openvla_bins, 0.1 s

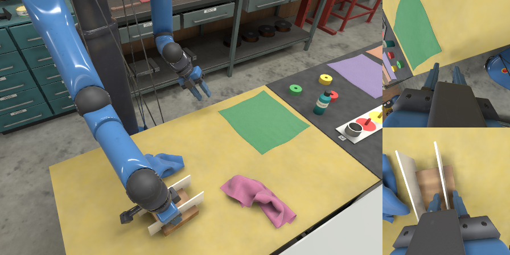R -53 249 721, 21 55 81, 58 60 -56, 33. L 53 -136 1057, 56 65 52, -80 27 53, 36. Base. Camera 1564, 0 -68 -73

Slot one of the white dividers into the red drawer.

128 128 128 128 128 128 0 128 128 128 128 128 128 97 128 128 128
